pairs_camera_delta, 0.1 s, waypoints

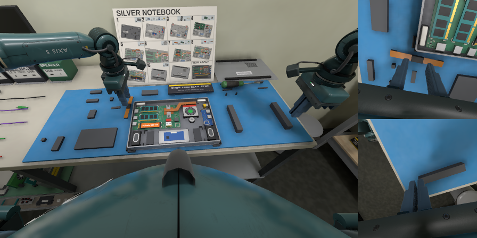R 364 -21 451, 0 62 78, 5 -78 62, 4. L -202 -76 553, 0 62 78, 1 78 -62, 33. Base. Head 0 52. Camera 441, 0 -62 -78

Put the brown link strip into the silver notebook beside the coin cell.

R: position x=-1 y=+0 z=+0 rotation rx=-0.2 ry=+0.3 rz=+0.6 grip=+3 | L: position x=+0 y=+16 z=+19 rotation rx=-0.1 ry=-0.2 rz=-0.2 | base forward=+0 left=+0 turn_left=+0.0 | head pan=-0.6 tilt=-0.5
